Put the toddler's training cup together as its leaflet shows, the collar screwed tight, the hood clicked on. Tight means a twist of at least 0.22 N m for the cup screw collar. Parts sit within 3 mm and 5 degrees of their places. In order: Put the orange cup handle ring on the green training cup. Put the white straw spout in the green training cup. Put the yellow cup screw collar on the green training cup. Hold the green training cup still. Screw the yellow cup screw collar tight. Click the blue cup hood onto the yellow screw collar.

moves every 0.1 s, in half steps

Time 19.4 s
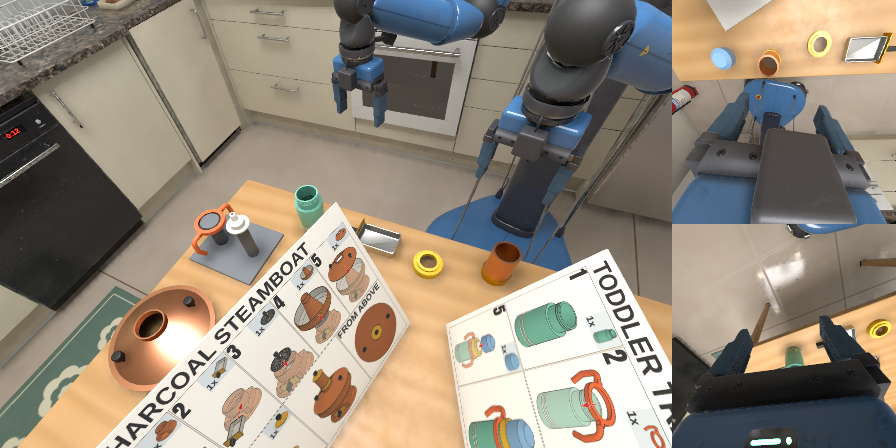C551 R502610414500600500578500438094e571575448 L561600343500600500422500562094e631566373

R500500500500500500490 L500500500500500500484
R501500493500498500500 L508504496500496500500
R501502480500494500500 L521508491500492500500
R502504457500484500500 L540518481500484500500
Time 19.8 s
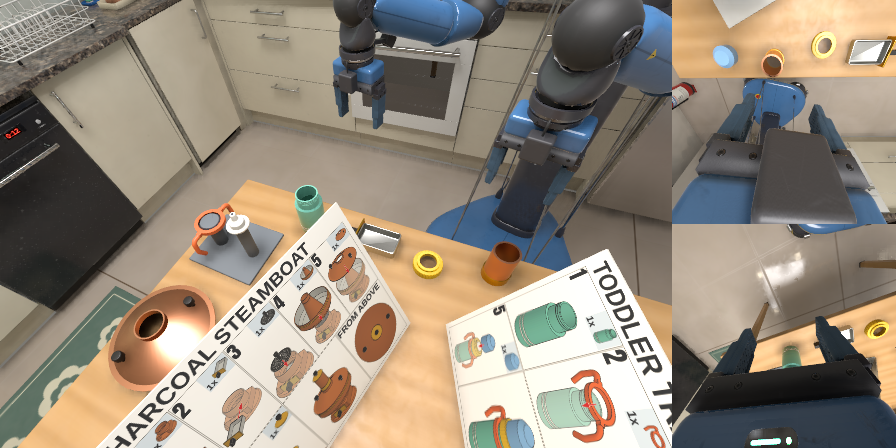C551 R503611411500600500580500441084e570575448 L564601342500600500419500559078e633567373

R506506431500476500500 L563528469500474500500
R506508413500470500500 L582538459500468500500
R506508403500466500500 L589542454500464500500
R507508399499466502500 L590544456500462500500
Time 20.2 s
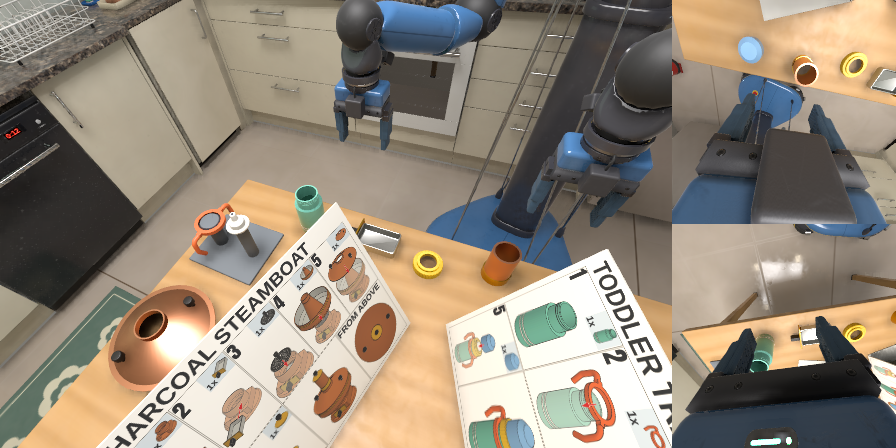C551 R504612391500600501592500461084e565573441 L582610333500600500407500536078e645572374

R507510399497466500500 L590542456500462500500
R505510405498466499500 L586540458498464499500
R504508412500468500500 L582538462498466499500
R504506430499476502500 L566530469500474500500
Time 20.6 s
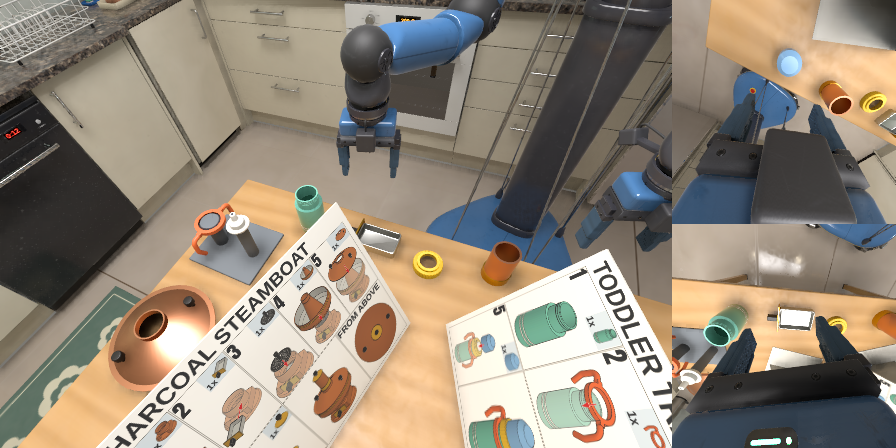C551 R505615371500600501599500485084e560569429 L601619324500600500401500510078e657575377

R502504454497484500500 L544520479500484500500
R501500477498492499500 L523510488498490499500
hold
R500500500
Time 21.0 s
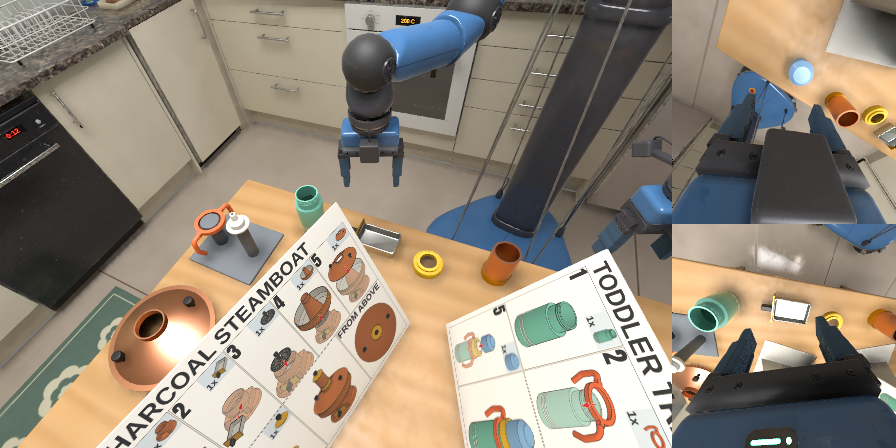C551 R506615366500600500600500490084e558567425 L605621322500600500400500504078e660576379

hold
hold
B501498501
B503491502
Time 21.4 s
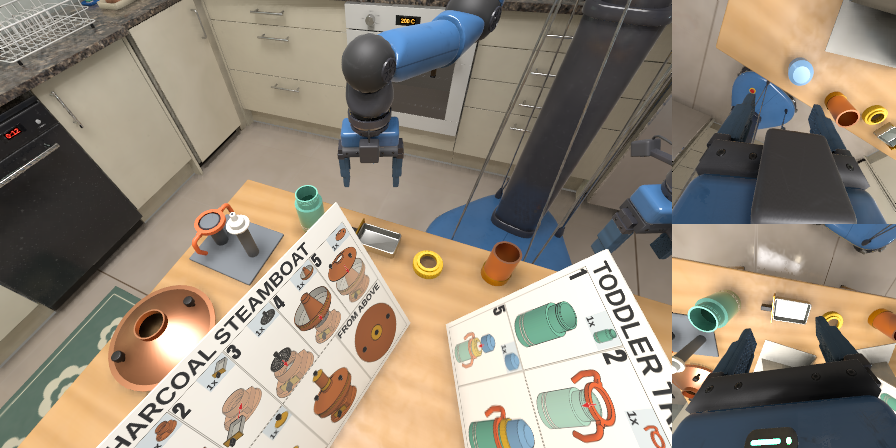C551 R505615366500600500600500490084e558567425 L605621322500600500400500504078e660576379

B505482504
B508474506
B511466508
B513458509
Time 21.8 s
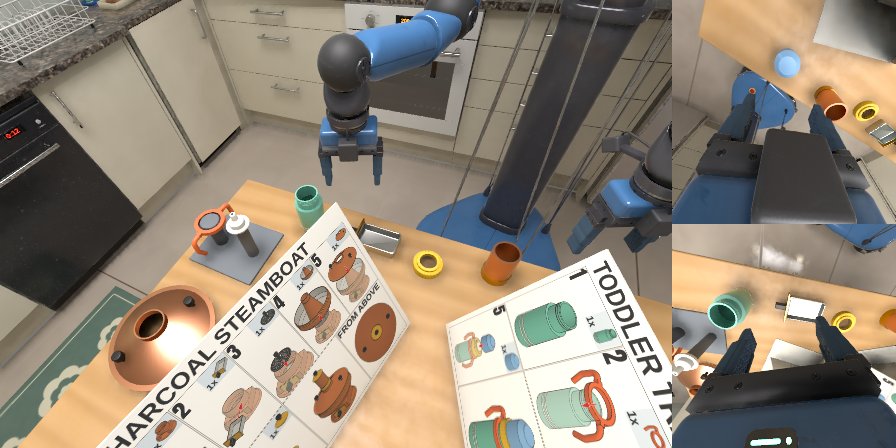C551 R494615368500600500600500492084e548567428 L595621326500600500400500502078e650576383

B515452511
B517448512
B518443514
B519439515
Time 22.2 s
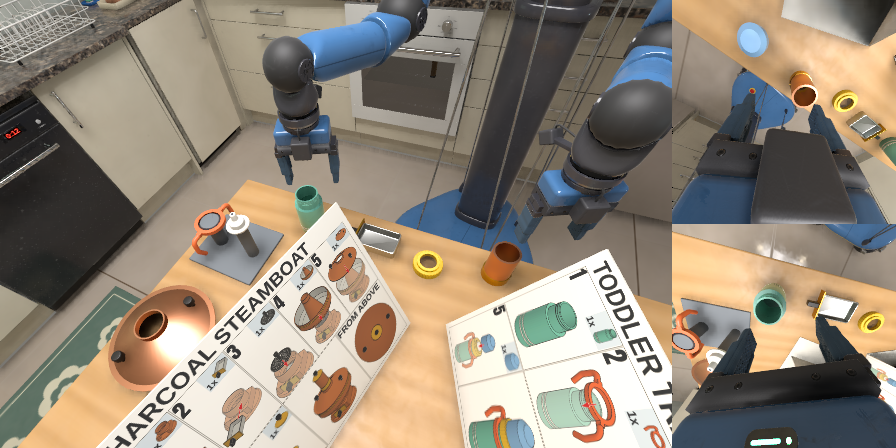C551 R473615371500600500600500496084e525567433 L575621333500600500400500498078e629576392

L499500502 B520437515
B521436514
B521435515
B520436515
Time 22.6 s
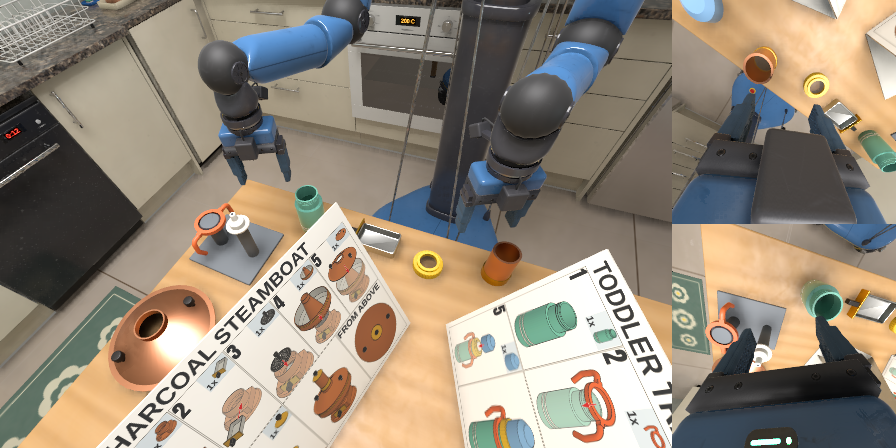C551 R448615374500600500600500501084e498567438 L552621341500600500400500493078e604576402

B519439514
B518443513
B517447513
B515453511
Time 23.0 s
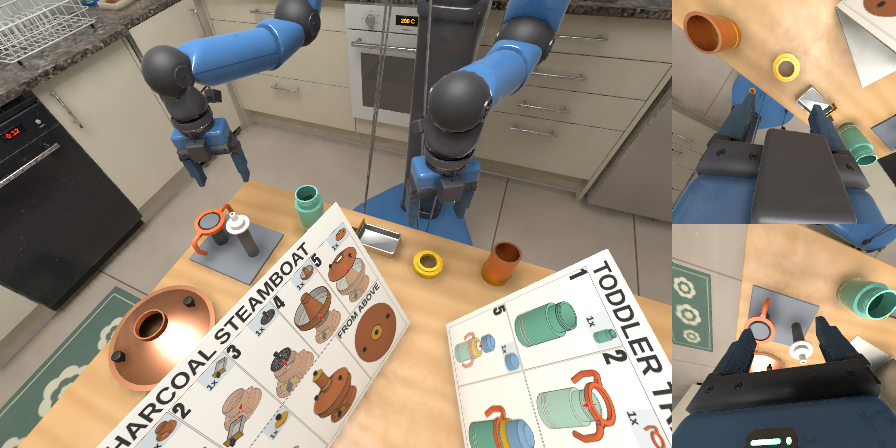C551 R426615376500600500600500505084e473567442 L531621347500600500401500489078e580576410

B513459510
B510467508
B508474506
B506482504
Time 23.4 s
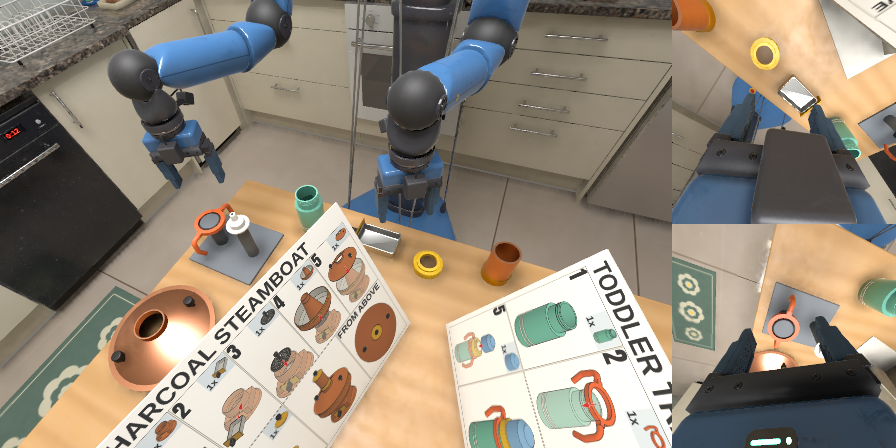C551 R414615376501600500600499507084e457567443 L519621350500600500401500487078e566576414

B503491502
hold
hold
hold
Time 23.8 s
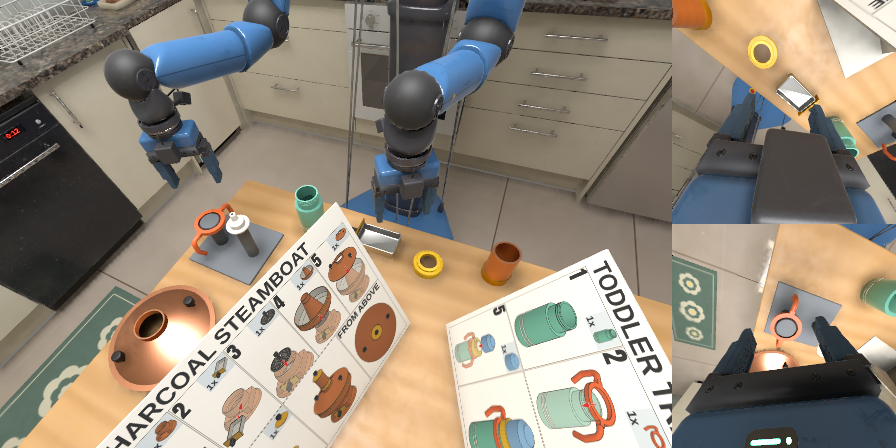C551 R414615376500600500600500507084e455567443 L519621350500600500401500487078e563576415

hold
hold
R497502500
R498508493
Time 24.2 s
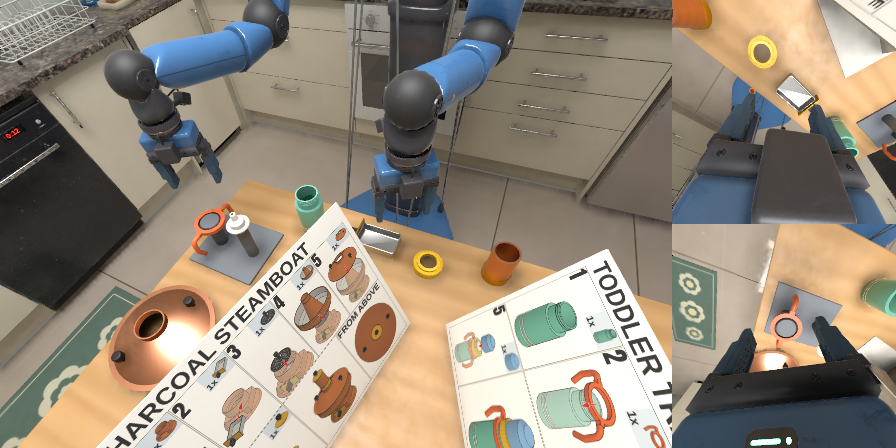C551 R413616376500600500600500507084e455567443 L519621350500600500401500487078e563576415

R500518482
R499532467
R497540458
R495536462
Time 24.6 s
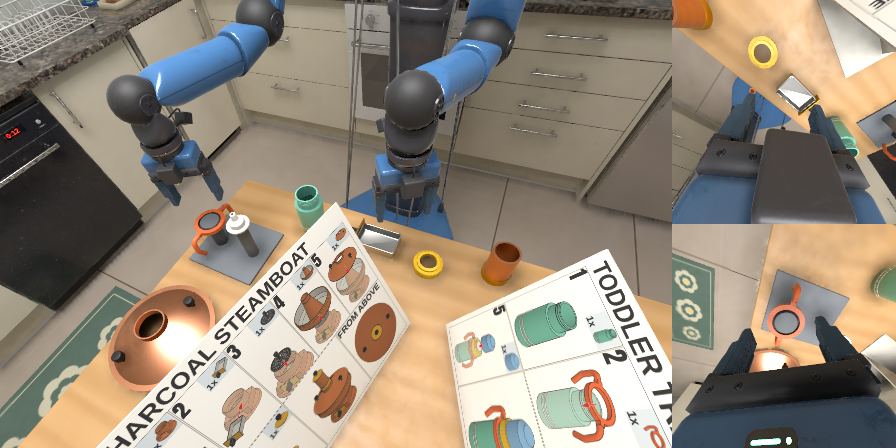C551 R413623368500600500600500507084e453564438 L519621350500600500401500487078e563576415

R495524475
R498510487
R501502498
hold
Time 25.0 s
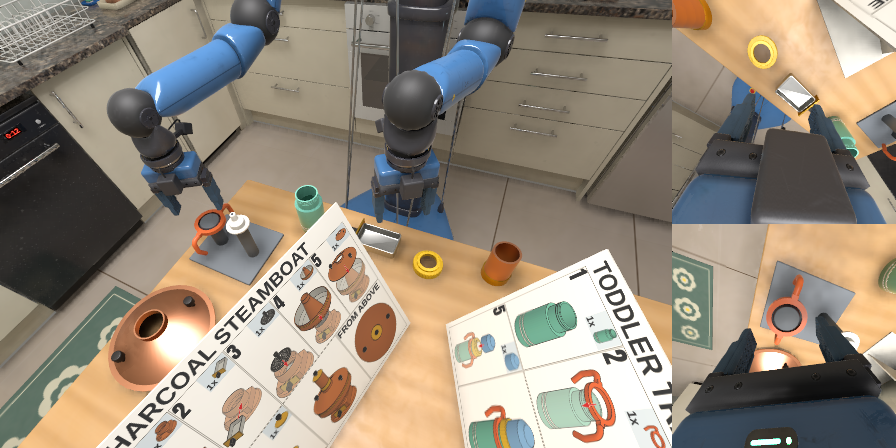C551 R412625366500600500600500507084e452562435 L519621350500600500401500487078e563576415

hold
hold
hold
R501514498
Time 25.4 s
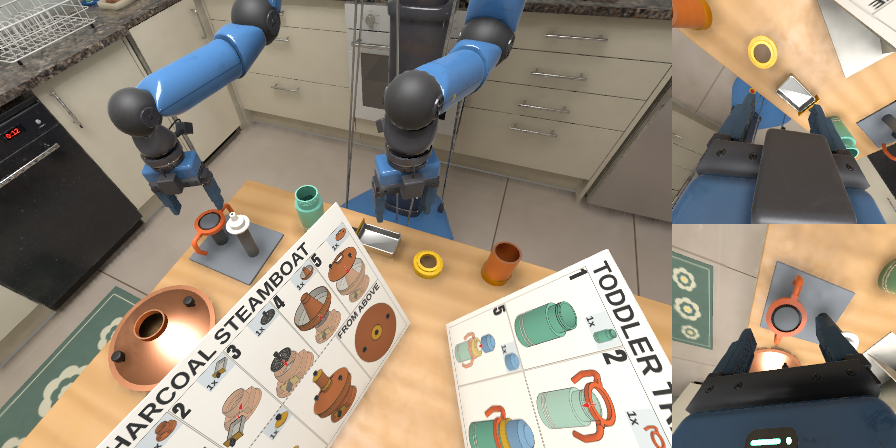C551 R412626366500600500600500507084e452562435 L519621350500600500401500487078e563576415

R503530500
R506548500
R507558498499500502500
R504548498
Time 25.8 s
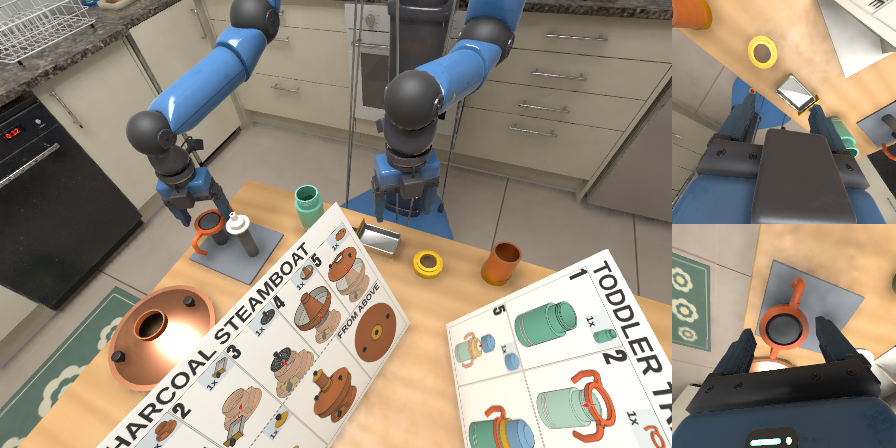C551 R414637366500600500600500507084e452561434 L519621350500600500401500487078e563576415

R501530498
R500514500
hold
hold
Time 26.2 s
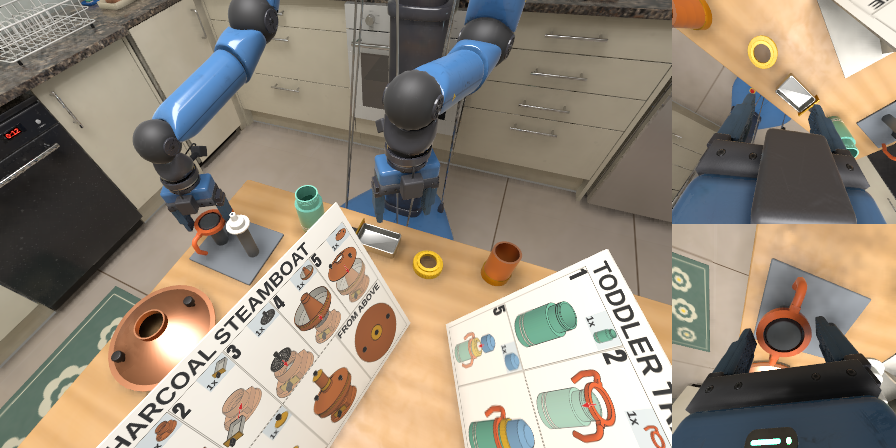C551 R413640366500600500600500507084e452561433 L519621350500600500401500487078e563576415

R502500501500500500460
R502500501500500500460
R500500500500500500460
hold
R500500500500500500460
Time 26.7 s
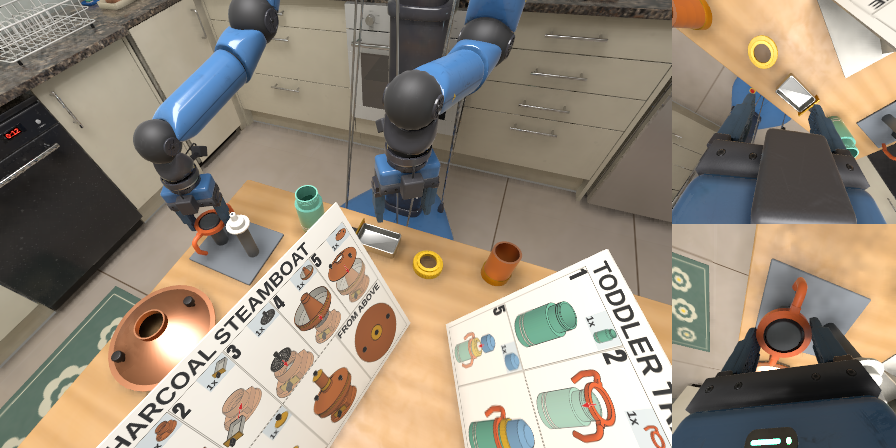C551 R414640366500600500600500507069e452561433 L519621350500600500401500487078e563576415

R500500500500500500490
R500500500500500500490
R500500500500500500490
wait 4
R500486500
R502468501
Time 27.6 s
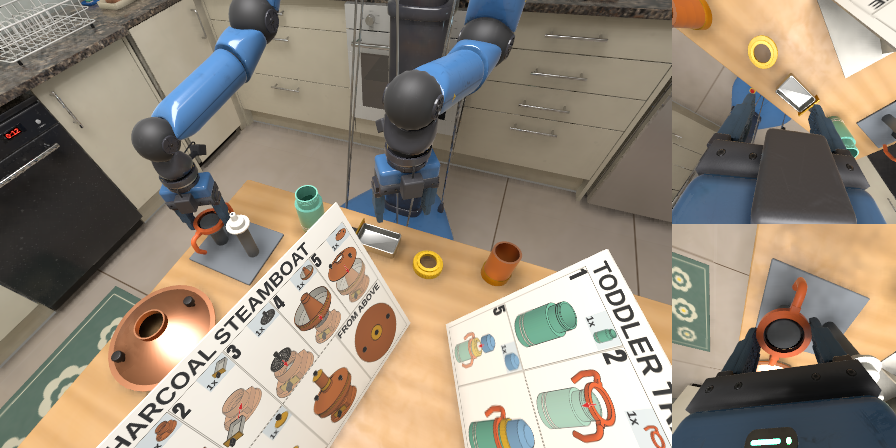C551 R413638365500600500600500507069e452561433 L519621350500600500401500487078e563576415

R509452502500502500500
R520440501497506500500
R540430500494514500500
R558424500493520499500
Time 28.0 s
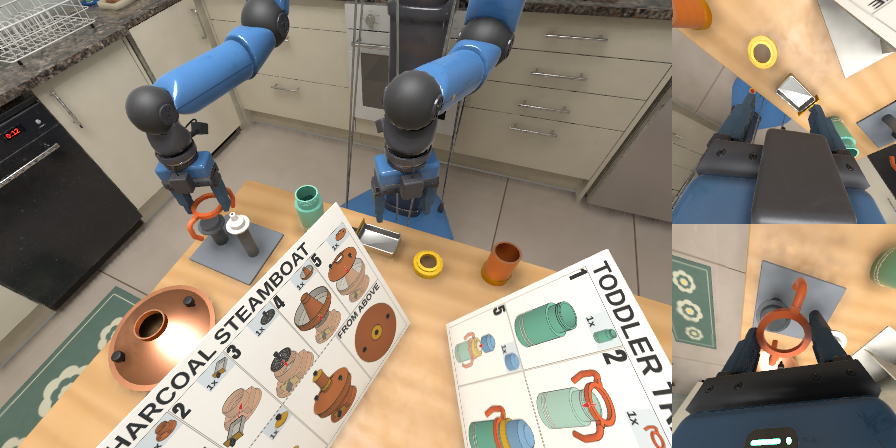C551 R420624366499600496600501500069e456565438 L519621350500600500401500487078e563576415

R568420500491524498500
R571418500491524498500
R571420503491524498500
R574426505491526498500
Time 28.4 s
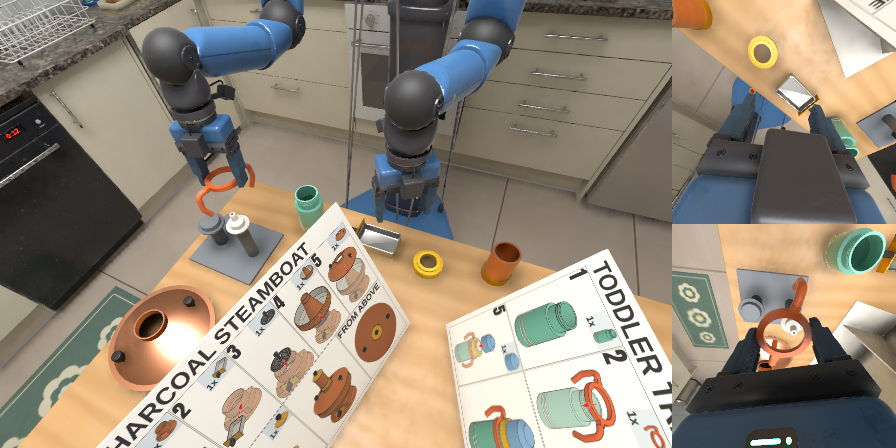C551 R435606366498599489598500481069e463569444 L519621350500600500401500487078e563576415

R579446515494528498500
R587472527500530497500
R592502534504530495500
R595526533507530495500
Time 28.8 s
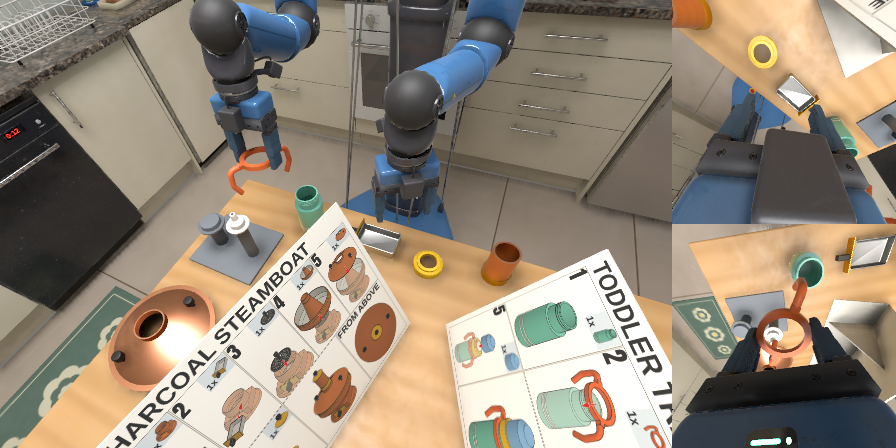C551 R455602372498599489591498460069e470572450 L519621350500600500401500487078e563576415

R590540521512526495500
R580546508514518496500
R558538500513512498500
R534524497508506496500
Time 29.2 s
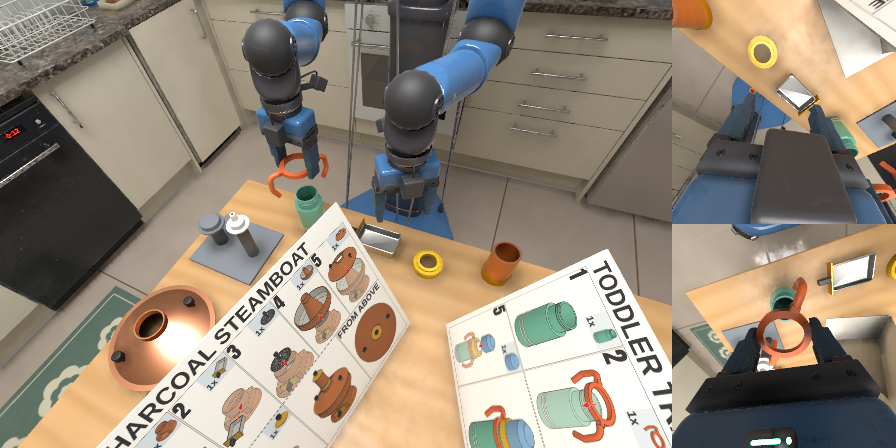C551 R470611374499600499585501448069e475573452 L519621350500600500401500487078e563576415

R515510497
hold
R500498503500502500500
hold
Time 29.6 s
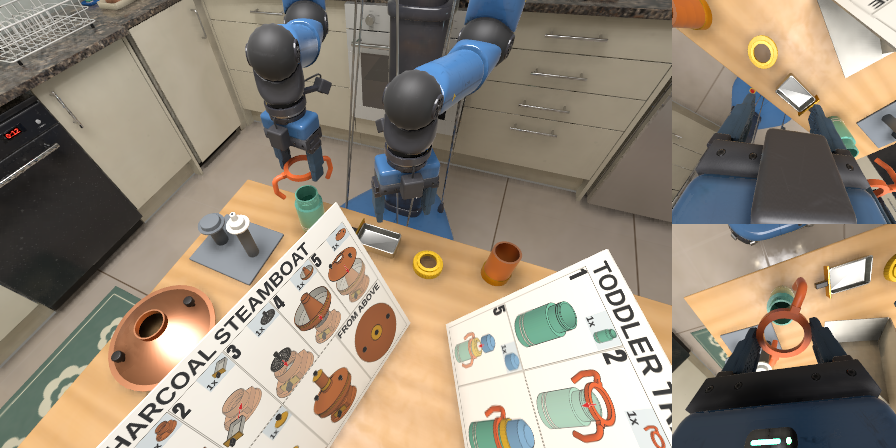C551 R471611374500600500585500447069e475573451 L519621350500600500401500487078e563576415

R500500500
hold
hold
hold
R499508502
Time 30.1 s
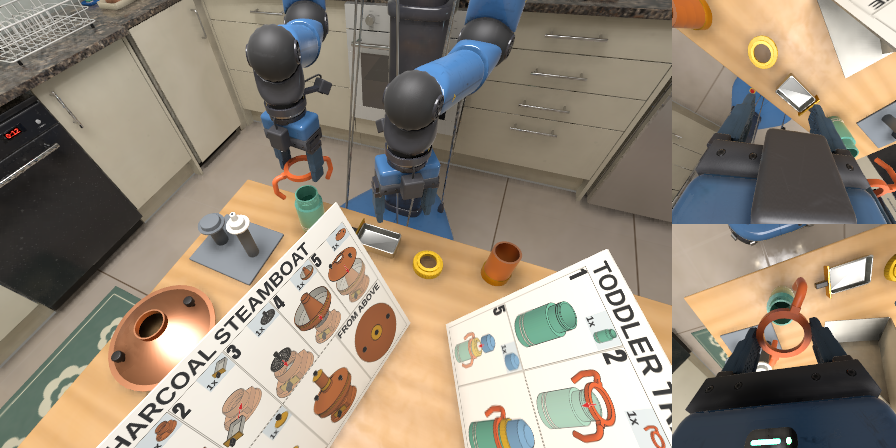C551 R471612374500600500585500447069e475573451 L519621350500600500401500487078e563576415

R499522502
R497544503
R496560505
R497562503
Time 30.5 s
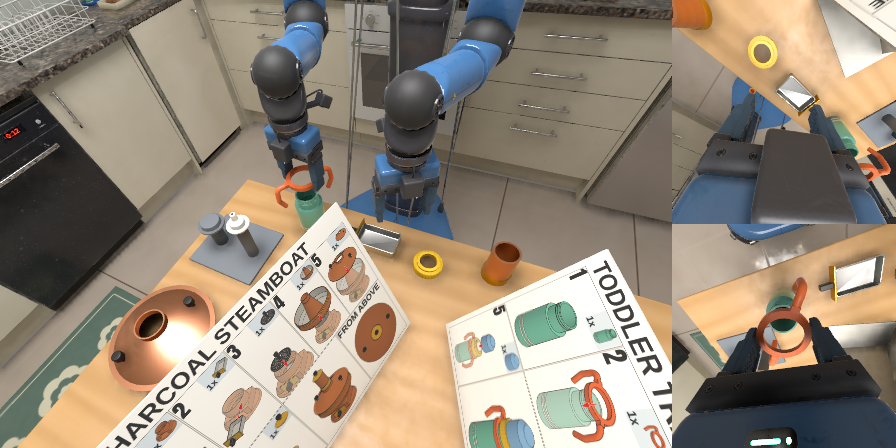C551 R470621374500600500585500447069e475573453 L519621350500600500401500487078e563576415

R499556502
R500544500
R500532500
R500528500
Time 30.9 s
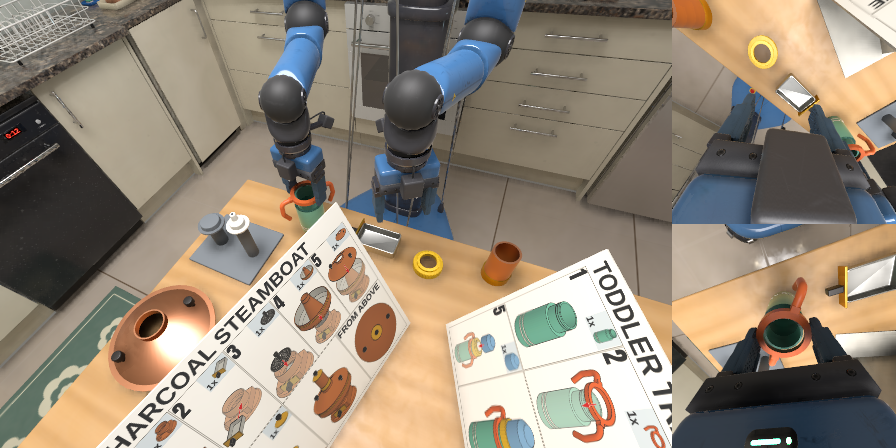C551 R470631374500600500585500447069e475574454 L519621350500600500401500487078e563576415

R500526500
R500522500
R500518500
R500510500
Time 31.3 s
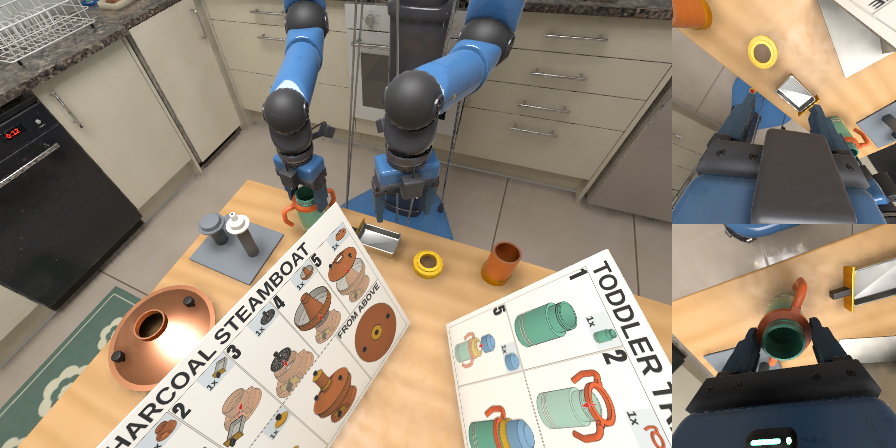C551 R470636374500600500585500447069e475574454 L519621350500600500401500487078e563576415

hold
R502500501
hold
hold
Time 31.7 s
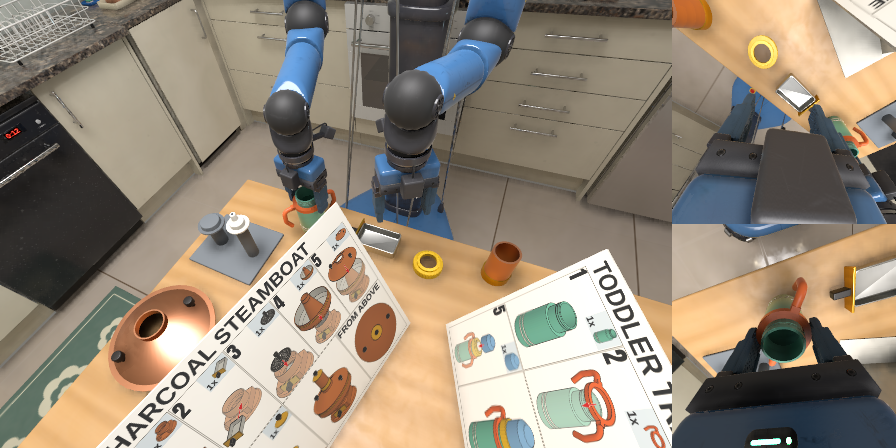C551 R470637374500600500585500447069e475574454 L519621350500600500401500487078e563576415

hold
R500500500500500500514
hold
hold
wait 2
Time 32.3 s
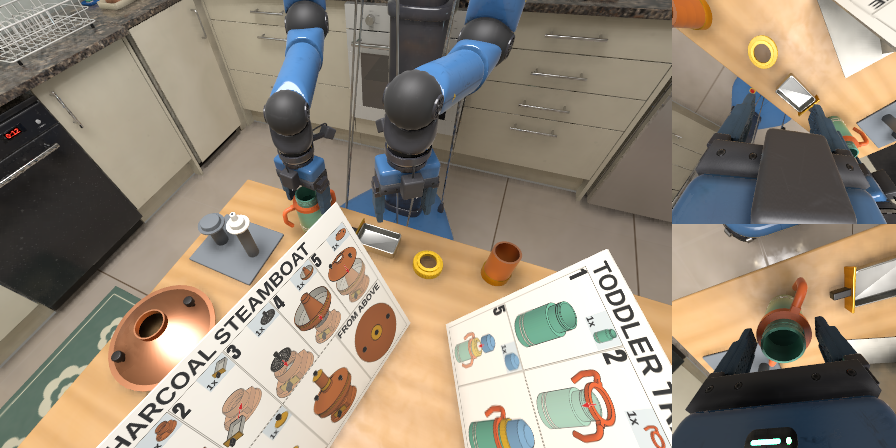C551 R470637374500600500585500447083e475574454 L519621350500600500401500487078e563576415

hold
R500492500
R500480500
R500464500
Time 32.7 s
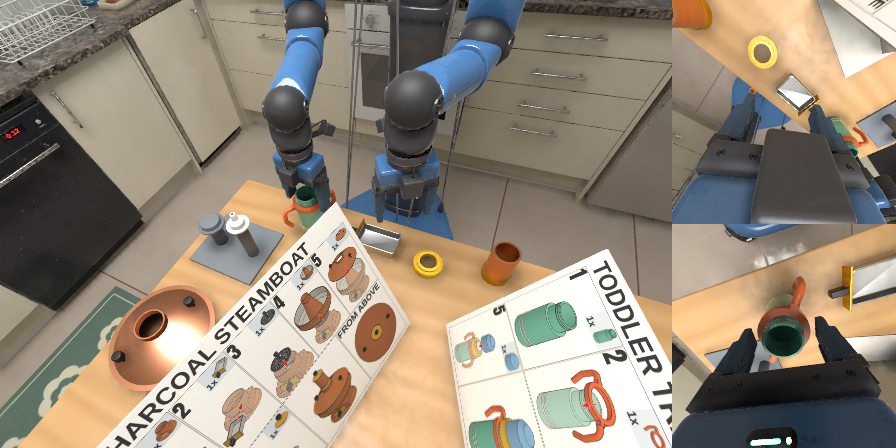C551 R470634374500600500585500447083e475574454 L519621350500600500401500487078e563576415

R500446500
R488444495499498502468
R472456487495494503500
R450464473490490505500
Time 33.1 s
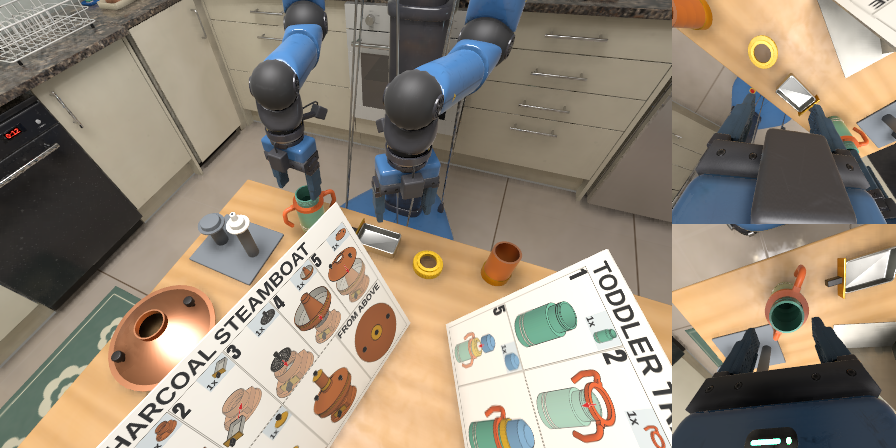C551 R466623372498600497587500450067e475573454 L519621350500600500401500487078e563576415

R427466459486486507500
R415468454484484507500
R411466453484484507500
R413466455485484508500
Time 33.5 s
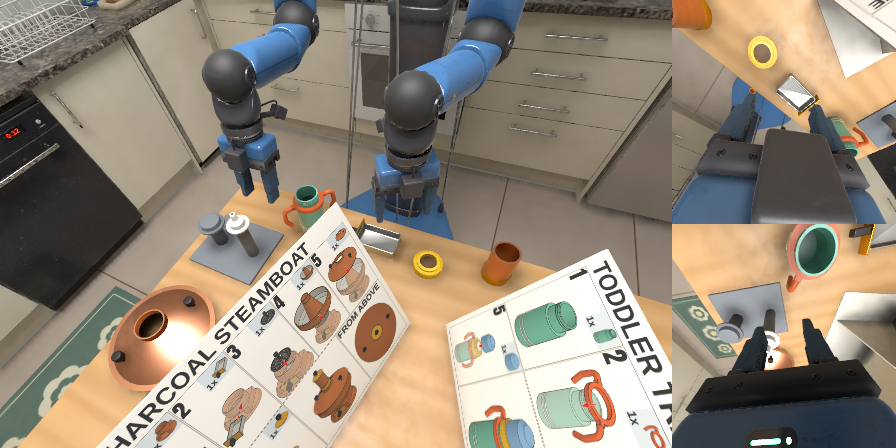C551 R447615362494599484592499461051e470572449 L519621350500600500401500487078e563576415

R418468457485484508500
R436474467486488507500
R458482478490492505500
R478488486
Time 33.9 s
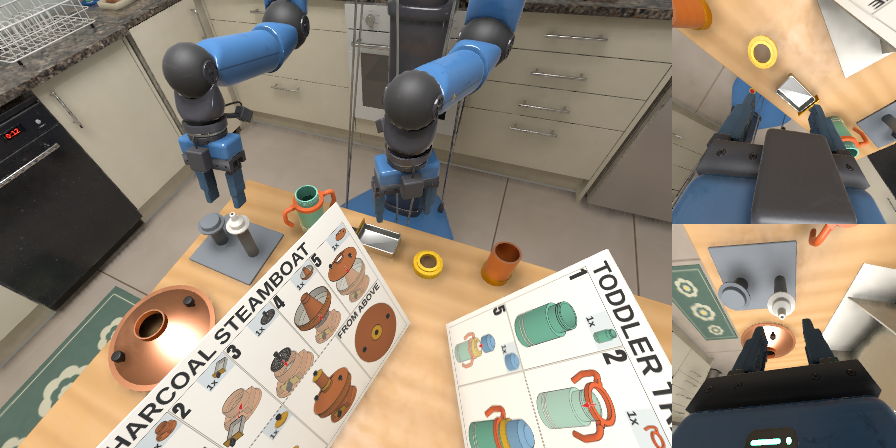C551 R435611355492597476595500469051e465569444 L519621350500600500401500487078e563576415

hold
R499500502
hold
hold
hold
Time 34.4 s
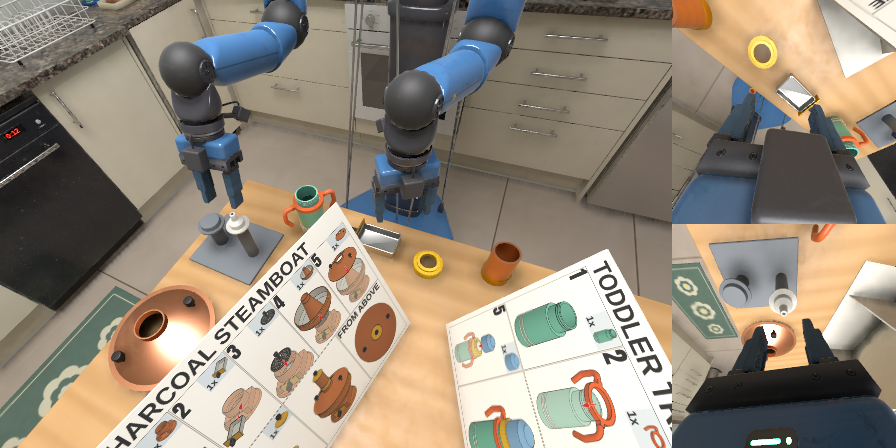C551 R434610355492597476595500469051e465569443 L519621350500600500401500487078e563576415

R500508500
R501520498
R501538498
R501550498
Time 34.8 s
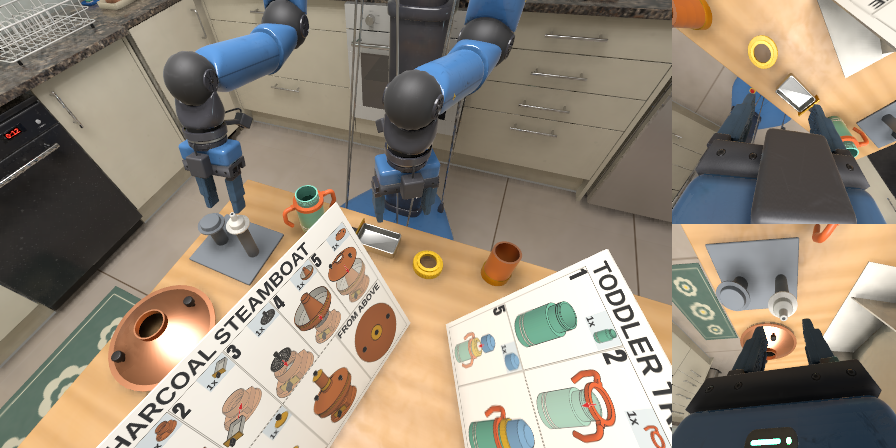C551 R434615355492597476595500469051e465569444 L519621350500600500401500487078e563576415

R501554498497500500500
R501548498
R500534500
R500520500
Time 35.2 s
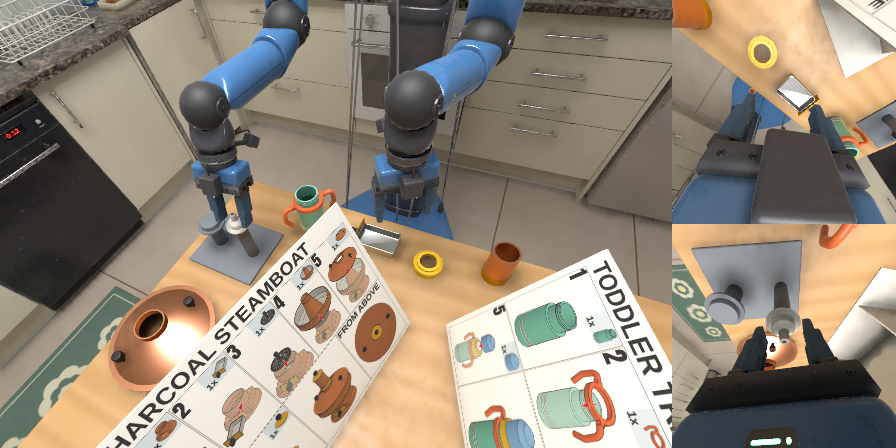C551 R435626354492596475595500469051e465570445 L519621350500600500401500487078e563576415

hold
hold
R500498500500500500460
R500500500500500500460
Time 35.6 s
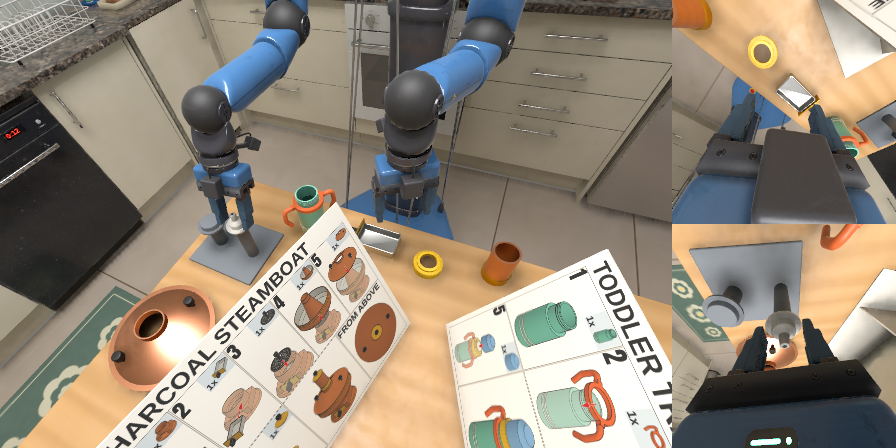C551 R435627354492596475595500469051e465570445 L519621350500600500401500487078e563576415

R500500500500500500460
R500500500500500500460
R500498500500500500468
hold
hold
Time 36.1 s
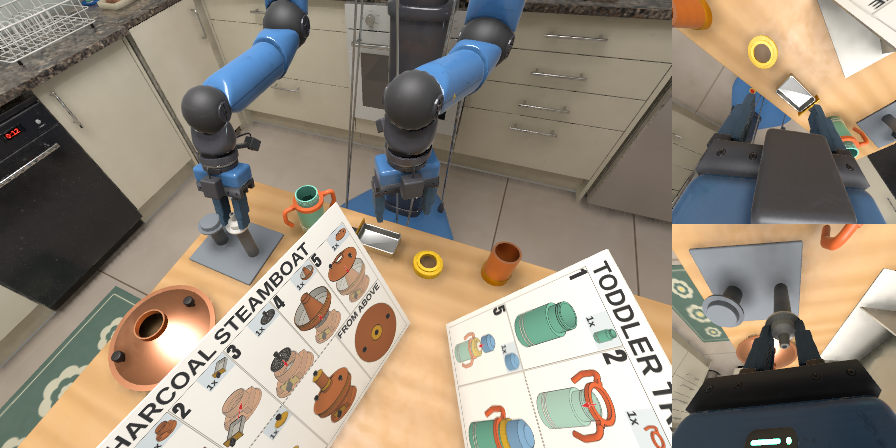C551 R435627354492596475595500469032e465570445 L519621350500600500401500487078e563576415

hold
R500486500
R500470500
R502444501
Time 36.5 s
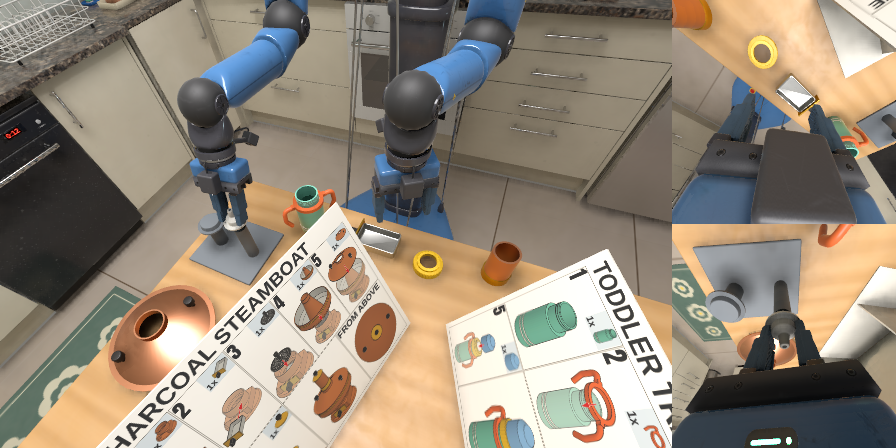C551 R435622354492596475595500469032e465570445 L519621350500600500401500487078e563576415

R502422501
R500408500
R500406500
R502424501
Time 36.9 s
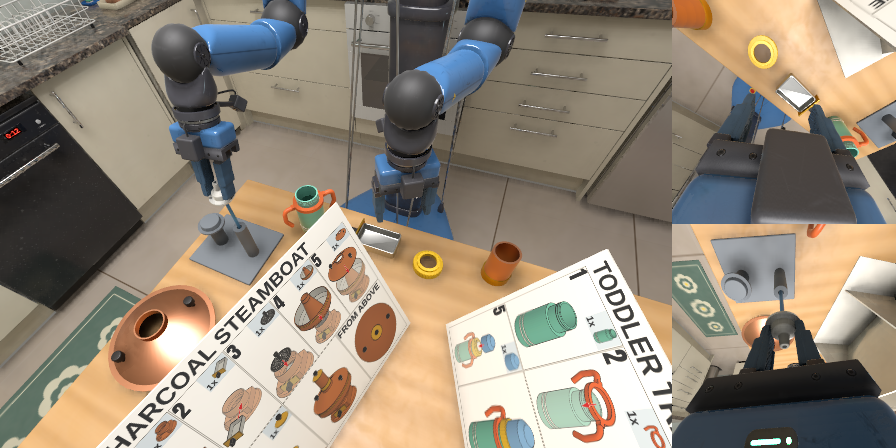C551 R435602354492596474595500469032e465569443 L519621350500600500401500487078e563576415

R504446501
R516466509502496501500
R533480517500492500500
R555492528500488500500
